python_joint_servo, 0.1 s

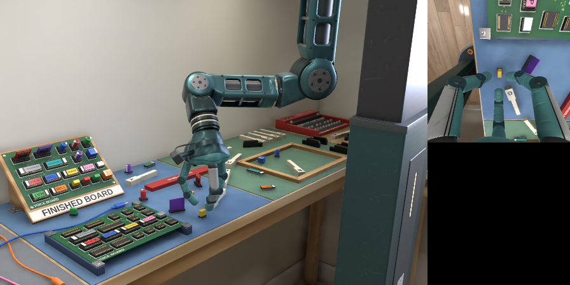R joints -46 -7 99 40 -97 84, 199 226 42, 0 0 -100, 82 -57 0, 32, tips 0 -25 152, 21 12 152, -21 12 152. Torso joints 811. Base. Camera -404 1022 469, 57 -77 -28, -80 -60 2
arm.servo_j([-0.810, -0.120, 1.721, 0.694, -1.695, 1.467])
arm.gripper.move(0.032)
arm.move_thumb(0.000, -0.025, 0.152)
arm.move_index(0.021, 0.012, 0.152)
arm.move_middle(-0.021, 0.012, 0.152)
torso.move(0.811)
base.move(0.000, 0.000, 0.000)

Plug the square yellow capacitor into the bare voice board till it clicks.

arm.servo_j([-0.811, -0.116, 1.706, 0.693, -1.685, 1.462])
arm.gripper.move(0.030)
arm.move_thumb(0.000, -0.022, 0.152)
arm.move_index(0.019, 0.011, 0.152)
arm.move_middle(-0.019, 0.011, 0.152)
